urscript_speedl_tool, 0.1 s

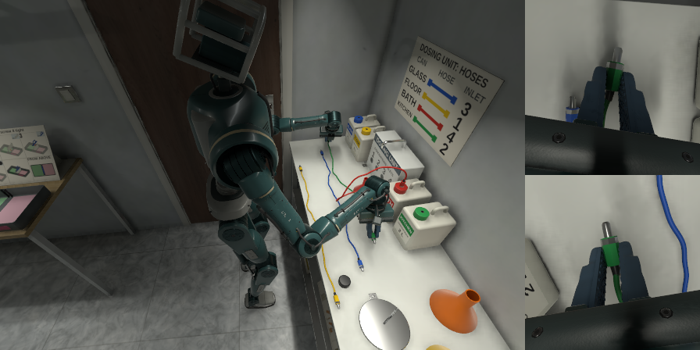R 349 810 496, 8 96 -26, -99 10 4, 14. L 304 813 1102, 6 89 46, 99 -1 -11, 14. Base. Camera 875, -5 69 72, 100 7 0

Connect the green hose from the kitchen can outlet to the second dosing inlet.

speedl(in_tool([0.027, -0.006, -0.115, 0.24, -0.78, 0.57]), a=5) # right
rq_move(255) # right
speedl(in_tool([-0.084, 0.008, -0.136, -0.46, -0.05, 0.80]), a=5) # left
rq_move(255) # left
set_base([0.000, 0.000, 0.00])
